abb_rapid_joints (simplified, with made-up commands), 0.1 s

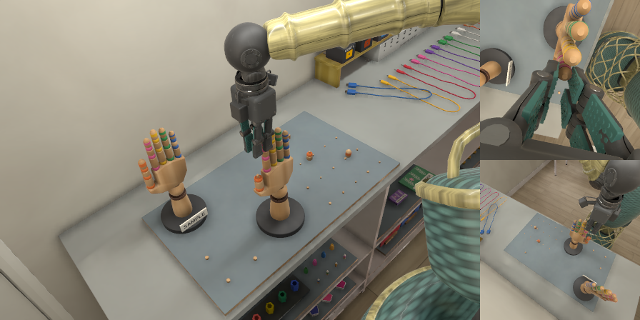R joints 148 29 63 107 -42 -84 -34, 573 -25 326, 0 0 -100, -99 -12 0, 15. Torso joints 427. Camera 26 308 892, 64 -33 -69, -54 -83 -11
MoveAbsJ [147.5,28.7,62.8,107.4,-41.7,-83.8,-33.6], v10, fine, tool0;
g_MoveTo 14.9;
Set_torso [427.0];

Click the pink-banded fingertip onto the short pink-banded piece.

MoveAbsJ [147.7,28.9,62.6,107.5,-41.8,-83.8,-33.7], v40, fine, tool0;
g_MoveTo 36.1;
